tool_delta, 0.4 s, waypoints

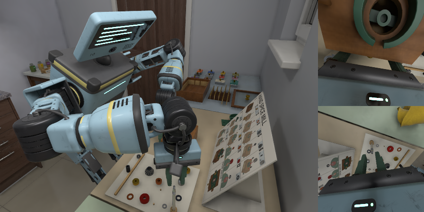R 35 416 335, -1 100 0, -99 -1 -11, 25. L 17 547 704, 0 100 1, -40 1 -91, 97. Base. Camera 577, -1 48 88, 100 3 0

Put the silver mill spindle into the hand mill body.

R500499500 L502500501500500500513
